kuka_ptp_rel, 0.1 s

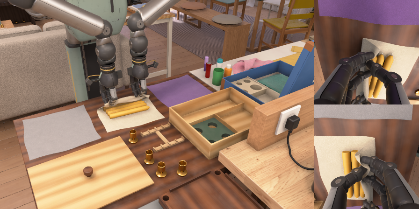R joints 115 24 -127 120 -57 7 3, 436 -116 851, 0 1 -100, -100 5 0, 0, tips 0 -8 144, 23 -3 143, 0 8 148, -23 -7 144. L joints 107 12 -115 109 -64 8 3, 446 21 854, 0 -1 -100, 100 -5 0, 0, tips 0 8 145, 23 7 143, 0 -8 149, -23 8 143. Torso joints 676. Base. Camera 1393 -515 1505, -70 46 -55, 55 83 0

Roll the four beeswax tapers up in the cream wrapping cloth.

R: PTP_REL {A1 -0.14, A2 -0.05, A3 -0.10, A4 -0.65, A5 0.03, A6 0.17, A7 -0.53}
L: PTP_REL {A1 -0.08, A2 -0.09, A3 -0.10, A4 -0.59, A5 0.03, A6 0.14, A7 -0.46}
